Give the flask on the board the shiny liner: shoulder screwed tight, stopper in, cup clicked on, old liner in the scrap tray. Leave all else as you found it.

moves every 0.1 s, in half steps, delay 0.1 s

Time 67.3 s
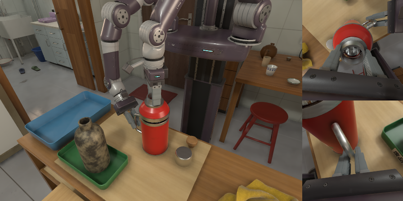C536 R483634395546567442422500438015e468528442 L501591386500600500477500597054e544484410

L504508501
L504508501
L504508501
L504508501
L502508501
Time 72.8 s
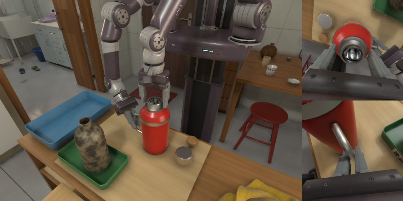C536 R483634395546567442422500438015e468528442 L502595386501600500401501510076e543487410

L504498501500388500500
L504500501500388500500
L502498501500388500500
L502498501500386500500
L502498501500386500500
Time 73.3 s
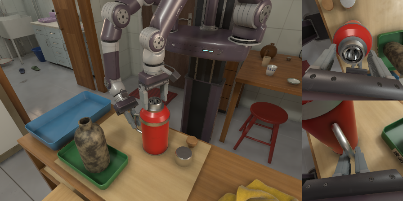C536 R483634395546567442422500438015e468528442 L502595386501600501440501420076e543487409

L502498501500388500500
L501498503500388500500
L503498503500388500500
L504500501500388500500
L502500501500386500500
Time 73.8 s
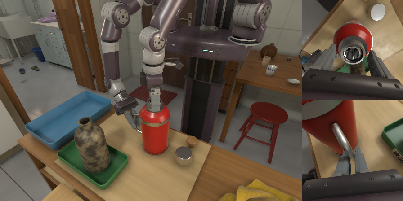C536 R483634395546567442422500438015e468528442 L502595386500600501528501404076e543487409

L502498501500386500500
L502498501500388500500
L502498501500388500500
L502498501500388500500
L502498501499388502500
